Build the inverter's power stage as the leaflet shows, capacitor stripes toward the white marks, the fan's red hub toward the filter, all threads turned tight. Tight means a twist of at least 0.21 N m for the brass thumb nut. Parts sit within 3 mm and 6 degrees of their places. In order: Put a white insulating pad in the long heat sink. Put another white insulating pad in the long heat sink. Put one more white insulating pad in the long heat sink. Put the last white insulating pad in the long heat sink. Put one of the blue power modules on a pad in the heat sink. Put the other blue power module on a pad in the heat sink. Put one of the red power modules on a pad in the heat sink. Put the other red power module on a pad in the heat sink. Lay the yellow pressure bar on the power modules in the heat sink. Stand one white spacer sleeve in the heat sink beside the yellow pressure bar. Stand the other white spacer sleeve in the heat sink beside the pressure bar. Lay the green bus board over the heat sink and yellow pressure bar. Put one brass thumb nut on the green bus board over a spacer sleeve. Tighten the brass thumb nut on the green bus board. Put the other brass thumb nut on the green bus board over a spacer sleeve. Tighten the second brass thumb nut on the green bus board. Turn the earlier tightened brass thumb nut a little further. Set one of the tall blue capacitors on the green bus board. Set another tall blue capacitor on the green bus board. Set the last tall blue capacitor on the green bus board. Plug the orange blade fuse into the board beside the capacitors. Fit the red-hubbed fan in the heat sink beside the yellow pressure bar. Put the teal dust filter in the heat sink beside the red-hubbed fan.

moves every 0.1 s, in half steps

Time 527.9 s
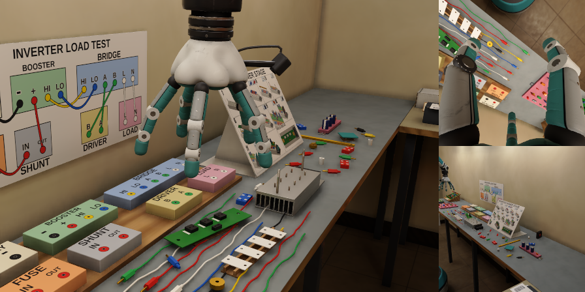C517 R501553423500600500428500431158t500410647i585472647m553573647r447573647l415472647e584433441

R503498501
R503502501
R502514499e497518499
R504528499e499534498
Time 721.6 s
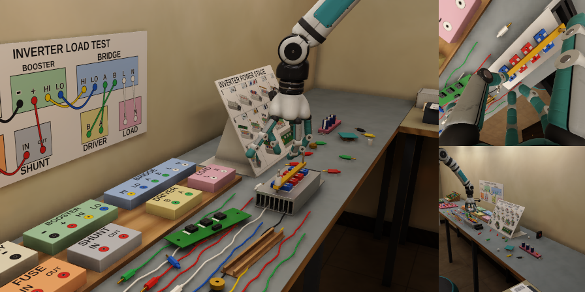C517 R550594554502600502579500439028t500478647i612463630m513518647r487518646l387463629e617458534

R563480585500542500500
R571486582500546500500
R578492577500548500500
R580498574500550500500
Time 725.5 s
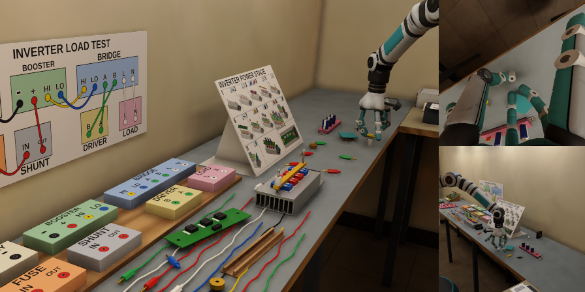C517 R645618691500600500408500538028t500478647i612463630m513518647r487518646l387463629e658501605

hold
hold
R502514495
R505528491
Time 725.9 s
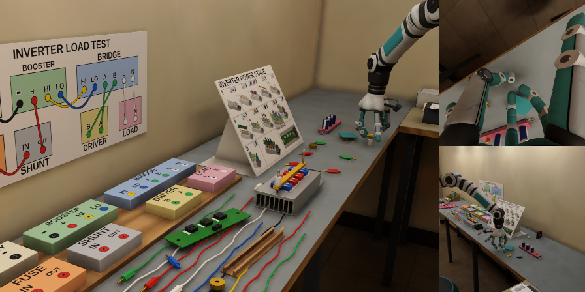C517 R645620690500600500408500538028t500478647i612463630m513518647r487518646l387463629e658502605

R503532492500502500500
R503524497
R501512497
hold
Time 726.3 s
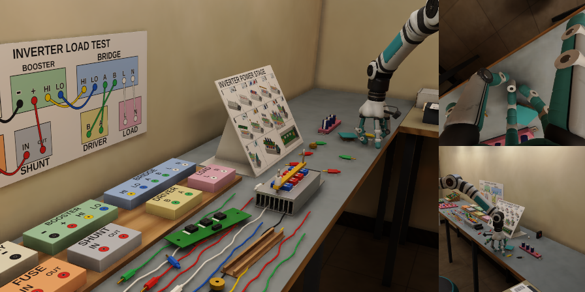C517 R645625690500600500408500539028t500478647i612463630m513518647r487518646l387463629e658505606

hold
Rt500502500m499498500r501499500
R499498498t500505500m497495500r502496500
Rt500505500
Rt500505500m496495499r503496500
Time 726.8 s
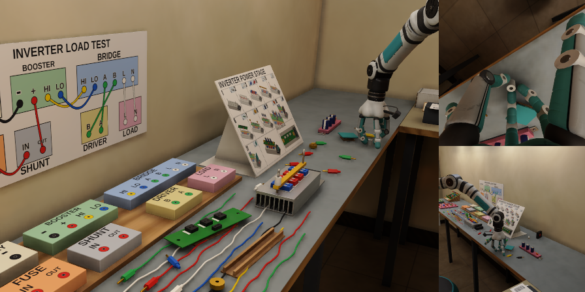C517 R645625690500600500408500539021t500482647i612463630m511514647r489515647l387463629e658505606

Rt500505500m496495499r503496500
Rt500505500m497496500r503496500
Rt500505500m497496500r503496500
Rt500502499m499499499r501499499
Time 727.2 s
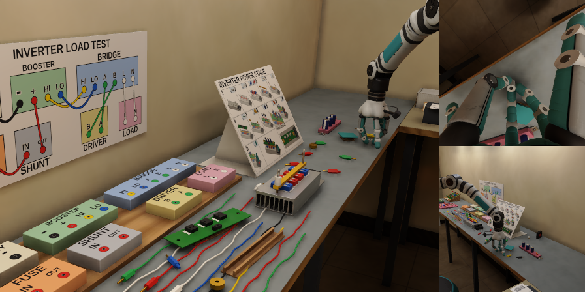C517 R645625690500600500408500539013t500486647i612463630m508511647r491512647l387463629e658505606

Rt500505497i499501501m497496497r503496497l501501501
Rt500508494i496502504m496494495r505494495l505502504
Rt500509494i493502506l507502506
Rt500508495i494502505l506502505
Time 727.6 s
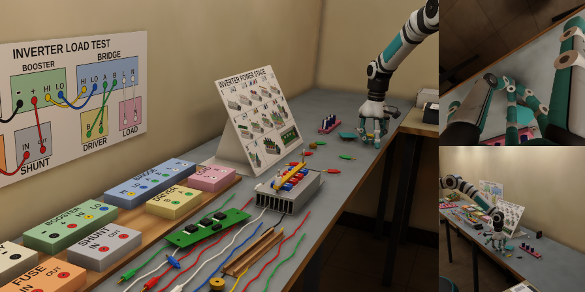C517 R645625690500600500408500539011t500487646i609465633m507510646r492512646l392465633e658505606

Ri494502505r504494496l506502505
Ri494502505m495495496l506502505
Ri494502505l506502504
R501494497i496501503l505502504
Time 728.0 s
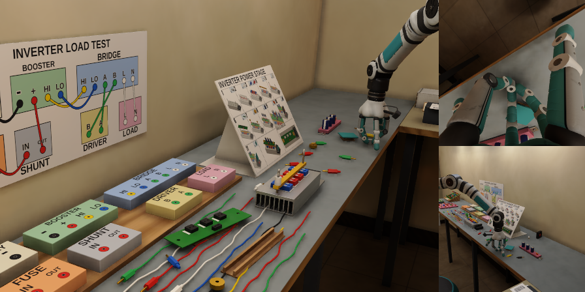C517 R645625690500600500408500539011t500487646i603467638m507510646r492512646l398467638e658505606

R498482494
R493470488l503501502
R479466469l500499500
R463468450
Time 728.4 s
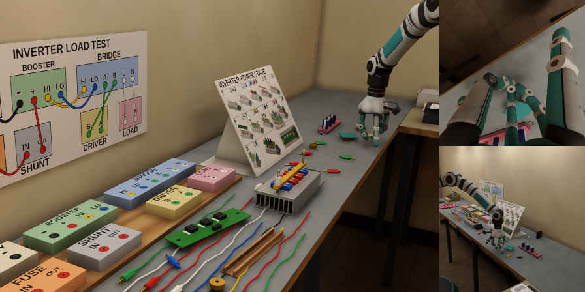C517 R643620687500600500408500539011t500487646i599468640m507510646r491512646l402468642e657499604

R447472431
R439472421
R437474417
R437476417
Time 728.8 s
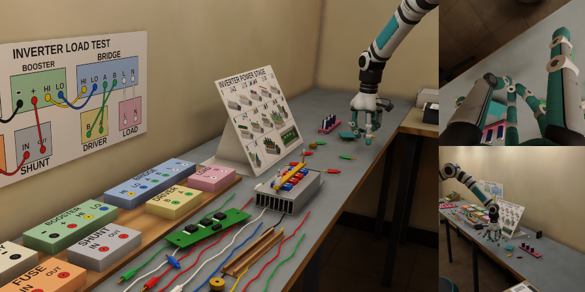C517 R630614671500600500408500539011t500487646i600468640m507510646r491512646l401467640e651485596

R439476416500502500500
R439476416
R439478415498502501500
R439478415498502501500
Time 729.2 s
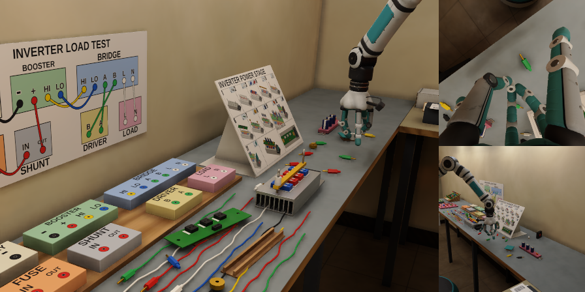C517 R617610653500600501408500540011t500487646i600468640m507510646r491512646l401467640e644474587

R439476416
R439476416500502500500t500507496m498495497r504493496
R439476416
R441474416498502501500
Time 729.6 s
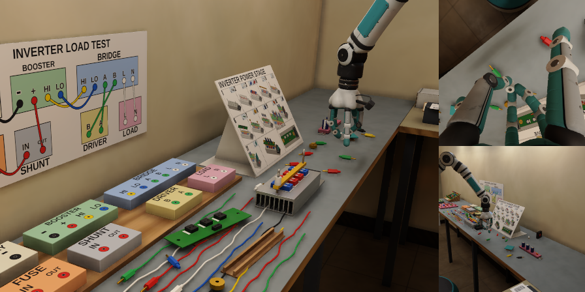C517 R605606637500600501409500542010t500487646i600468640m506509645r492512646l401467640e638466576

R441474416498504501500
R441476416
R441476416
R443476415498502501500
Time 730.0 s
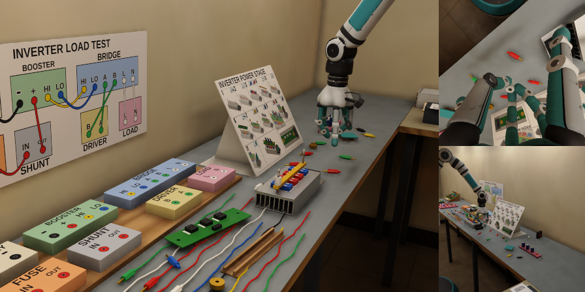C517 R591600616501600501410500543010t500487646i600467640m507509645r492512646l401467640e633460565

R443476415
R443478415498502501500m497497498r503492495
R441480416t500506497m497498499r503492496
R442484418501502502500t500507497
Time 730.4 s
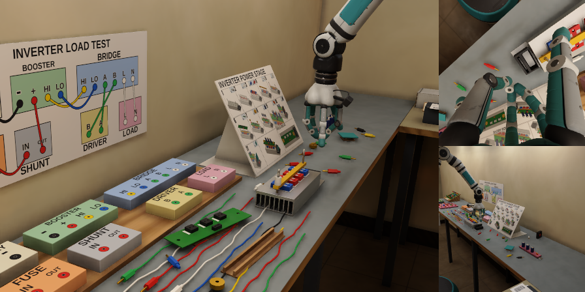C517 R578596598501600500411500545010t500487646i600467640m507508645r491512646l401467640e629456555

R444490423r505492495
R452498433498502501500t500507496
R465506456m497498498
R480512476
